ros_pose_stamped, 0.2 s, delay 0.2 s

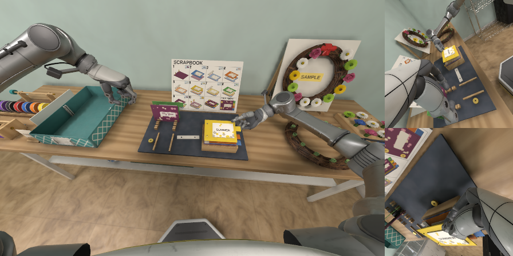R 580 -234 101, -14 99 -2, 7 -1 -100, 0, tips 18 45 134, 18 57 135, 7 49 68, -11 47 60. L 560 240 248, 0 0 -100, -3 100 0, 15, tips 16 -29 122, 17 -73 124, 7 -47 80, -11 -44 71. Base. Head -3 48. Camera 134 -4 566, 67 -3 -75, -5 -100 0
right_pose: {position: {x: 0.5801, y: -0.2339, z: 0.1009}, orientation: {x: -0.709, y: -0.071, z: 0.025, w: 0.701}}
right_gripper: {position: 0.0000}
right_thumb: {thumb_x: 0.0176, thumb_y: 0.0446, thumb_z: 0.1336}
right_index: {index_x: 0.0182, index_y: 0.0574, index_z: 0.1349}
right_middle: {middle_x: 0.0066, middle_y: 0.0485, middle_z: 0.0682}
right_ring: {ring_x: -0.0107, ring_y: 0.0468, ring_z: 0.0602}
left_pose: {position: {x: 0.5601, y: 0.2399, z: 0.2478}, orientation: {x: -0.017, y: 1.000, z: -0.001, w: 0.000}}
left_gripper: {position: 0.0152}
left_thumb: {thumb_x: 0.0161, thumb_y: -0.0287, thumb_z: 0.1223}
left_index: {index_x: 0.0174, index_y: -0.0730, index_z: 0.1240}
left_middle: {middle_x: 0.0070, middle_y: -0.0473, middle_z: 0.0802}
left_ring: {ring_x: -0.0107, ring_y: -0.0438, ring_z: 0.0713}
base: {forward: 0.0000, left: 0.0000, turn_left: 0.000}
head: {pan: -0.052, tilt: 0.837}

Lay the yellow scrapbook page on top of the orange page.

right_pose: {position: {x: 0.5812, y: -0.2338, z: 0.0994}, orientation: {x: -0.725, y: -0.037, z: 0.057, w: 0.685}}
right_thumb: {thumb_x: 0.0255, thumb_y: 0.0653, thumb_z: 0.1248}
right_index: {index_x: 0.0207, index_y: 0.0400, index_z: 0.1269}
right_middle: {middle_x: 0.0066, middle_y: 0.0485, middle_z: 0.0680}
right_ring: {ring_x: -0.0107, ring_y: 0.0469, ring_z: 0.0602}
left_pose: {position: {x: 0.5602, y: 0.2399, z: 0.2478}, orientation: {x: -0.017, y: 1.000, z: -0.002, w: 0.000}}
left_gripper: {position: 0.0147}
left_thumb: {thumb_x: 0.0159, thumb_y: -0.0287, thumb_z: 0.1223}
left_index: {index_x: 0.0181, index_y: -0.0731, index_z: 0.1240}
left_middle: {middle_x: 0.0070, middle_y: -0.0474, middle_z: 0.0804}
left_ring: {ring_x: -0.0107, ring_y: -0.0437, ring_z: 0.0713}
